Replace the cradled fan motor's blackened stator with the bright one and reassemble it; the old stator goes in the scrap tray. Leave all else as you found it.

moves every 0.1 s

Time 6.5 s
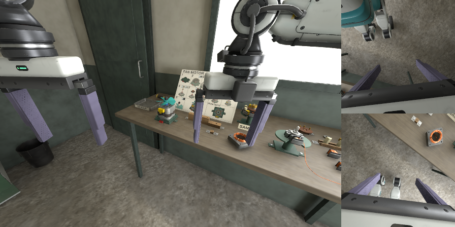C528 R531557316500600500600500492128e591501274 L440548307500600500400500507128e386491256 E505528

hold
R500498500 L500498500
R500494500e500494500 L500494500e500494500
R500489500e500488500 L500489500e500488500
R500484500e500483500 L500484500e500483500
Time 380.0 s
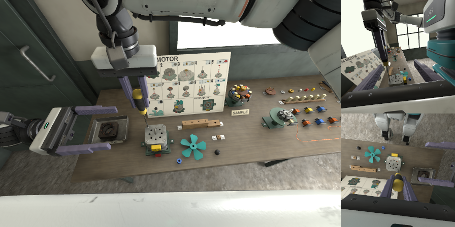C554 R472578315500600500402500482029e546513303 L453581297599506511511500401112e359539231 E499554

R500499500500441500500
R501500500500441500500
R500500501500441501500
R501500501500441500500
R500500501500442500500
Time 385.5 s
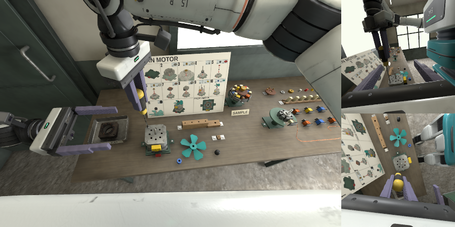C554 R472578316500600500463500407029e546519305 L453581297599506511511500401112e359539231 E499554

R500500500500441500500
R500500500500441500500
R500500500500441500500
R500500501500441500500
R500500501500442500500
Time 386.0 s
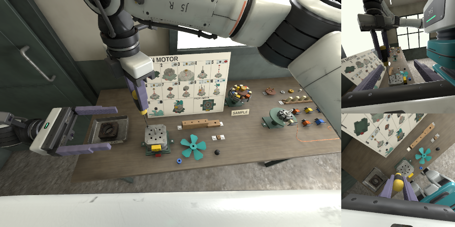C554 R472578316500600500576500435029e546522305 L453581297599506511511500401112e359539231 E499554

R499500500500442500500
R499500500500441500500
R499500500500441500500
R500500500500443500500
R500503500501454500500
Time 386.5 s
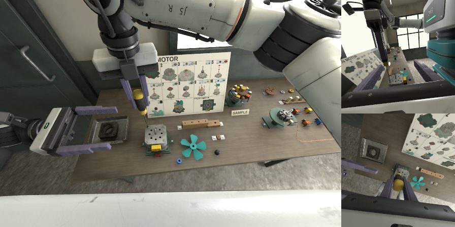C554 R472578316500600500596500528029e545524306 L454581297599506511511500401112e359539231 E499554

R500505500501471500500
R500504499500506500500
R500503500499540500500
R500503500499555500500
R500503499499558500500
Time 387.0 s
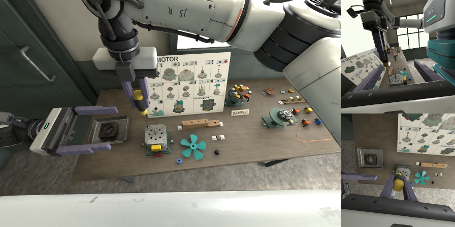C554 R472579316500600500600500503029e545524306 L453581297599506511511500401112e359539231 E499554

R500503499500558500500
R500503499500558501500
R501503499499558501500
R500503499499559501500
R500503499499559501500
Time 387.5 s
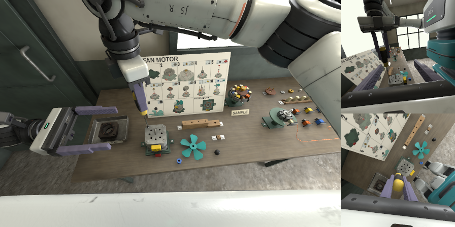C554 R472579316500600501539501408029e546522305 L453581297599506511511500401112e359539231 E499554

R500503499499558501500
R499503499499558501500
R499503499499559500500
R499503499499559500500
R499503499500558501500
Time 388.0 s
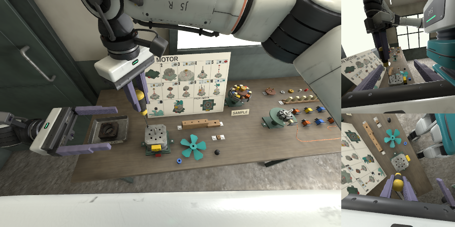C554 R472579316500600500437501423029e546519305 L454581297599506511511500401112e359539231 E499554

R499503499500558501500
R499503500500559501500
R499503500499559501500e501491498
R499503500499558501500
R499503500500558501500
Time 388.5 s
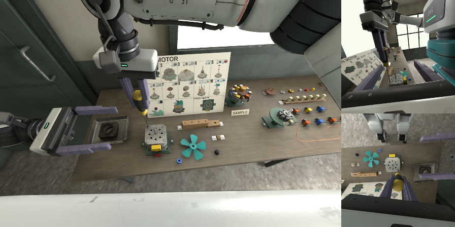C554 R472579316500600500402500520029e546515304 L453581297599506511511500401112e359539231 E499554

R499503500500559500500
R499503500499559500500
R499503500500554500500
R499503500500534500500
R500503500500513500500
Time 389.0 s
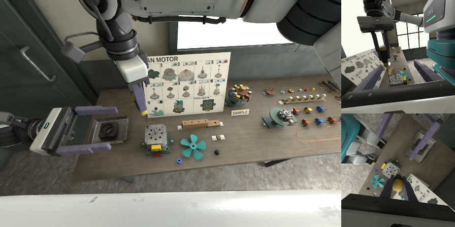C554 R472579316500600501449500586029e545511302 L453581297599506511511500401112e359539231 E499554

hold
hold
R500500500499496501500
R500497500499488500500
R500496500500469500500
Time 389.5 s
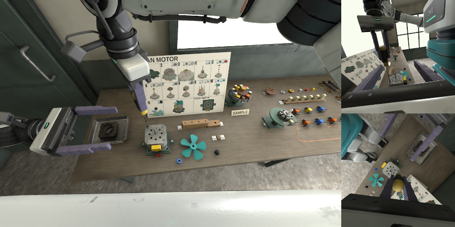C554 R472579316500600500437500578029e546511302 L453581297599506511511500401112e359539231 E499554

R500498500500451500500
R500500500500443500500
R501500500500442500500
R501500500500442501500
R501500500500442500500
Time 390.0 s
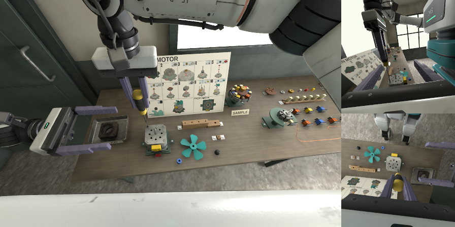C554 R472579316500600500402500482029e546515304 L453581297599506511511500401112e359539231 E499554

R500500500501441500500
R500500500500441500500
R501499501500441500500
R500500501500442500500
R500500500500442500500
